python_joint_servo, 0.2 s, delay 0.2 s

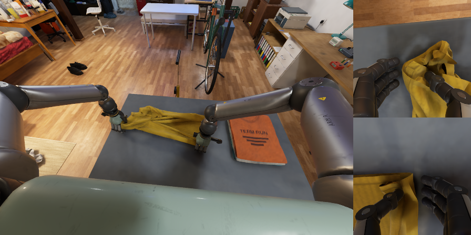R joints 86 23 -125 105 -55 -13 -1, 427 -116 21, 1 0 -100, -99 17 -1, 31, tips 0 -24 144, 23 24 147, 0 24 147, -23 24 147. L joints 86 53 -123 83 -53 1 -69, 516 409 24, 1 0 -100, 98 -19 1, 44, tips 0 31 145, 23 -30 147, 0 -30 147, -23 -31 147. Torso joints 799. Base. Head 5 55. Camera 125 7 735, 57 5 -82, 9 -100 0
right.servo_j([1.502, 0.399, -2.175, 1.824, -0.966, -0.220, -0.020])
right.gripper.move(0.031)
right.move_thumb(0.000, -0.024, 0.144)
right.move_index(0.023, 0.024, 0.147)
right.move_middle(0.000, 0.024, 0.147)
right.move_ring(-0.023, 0.024, 0.147)
left.servo_j([1.501, 0.917, -2.147, 1.454, -0.933, 0.020, -1.200])
left.gripper.move(0.044)
left.move_thumb(0.000, 0.031, 0.145)
left.move_index(0.023, -0.030, 0.147)
left.move_middle(0.000, -0.030, 0.147)
left.move_ring(-0.023, -0.031, 0.147)
torso.move(0.799)
base.move(0.000, 0.000, 0.000)
head.move(0.088, 0.958)

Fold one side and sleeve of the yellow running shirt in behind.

right.servo_j([1.493, 0.396, -2.178, 1.804, -0.960, -0.202, -0.036])
right.gripper.move(0.024)
right.move_thumb(0.000, -0.022, 0.145)
right.move_index(0.023, 0.019, 0.147)
right.move_middle(0.000, 0.019, 0.147)
right.move_ring(-0.023, 0.019, 0.147)
left.servo_j([1.498, 0.907, -2.148, 1.439, -0.937, 0.029, -1.203])
left.gripper.move(0.035)
left.move_thumb(0.000, 0.027, 0.144)
left.move_index(0.023, -0.025, 0.147)
left.move_middle(0.000, -0.025, 0.147)
left.move_ring(-0.023, -0.026, 0.147)
torso.move(0.798)
